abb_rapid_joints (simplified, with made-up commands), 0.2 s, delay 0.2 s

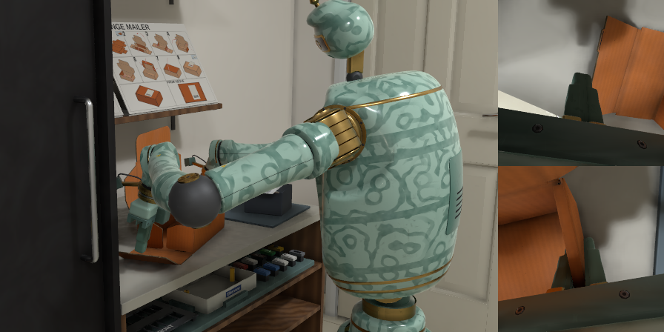R joints 69 28 -70 99 71 -101 -91, 583 -107 25, 43 4 -90, 10 -99 1, 9. L joints 72 59 -66 116 94 -101 -90, 511 279 67, 27 -2 -96, 8 -100 4, 0. Torso joints 240. Base. Camera -242 1448 544, 38 -90 -21, -92 -39 1
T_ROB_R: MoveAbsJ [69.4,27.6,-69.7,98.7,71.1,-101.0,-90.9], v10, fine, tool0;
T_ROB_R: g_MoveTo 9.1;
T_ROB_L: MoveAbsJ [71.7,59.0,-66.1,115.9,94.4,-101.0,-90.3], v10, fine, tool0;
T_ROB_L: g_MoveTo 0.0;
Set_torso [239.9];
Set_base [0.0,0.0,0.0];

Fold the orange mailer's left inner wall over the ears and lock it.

T_ROB_R: MoveAbsJ [68.5,27.9,-70.1,99.3,68.1,-99.4,-90.9], v20, fine, tool0;
T_ROB_R: g_MoveTo 5.3;
T_ROB_L: MoveAbsJ [64.6,59.1,-66.9,115.6,82.4,-93.1,-92.6], v150, fine, tool0;
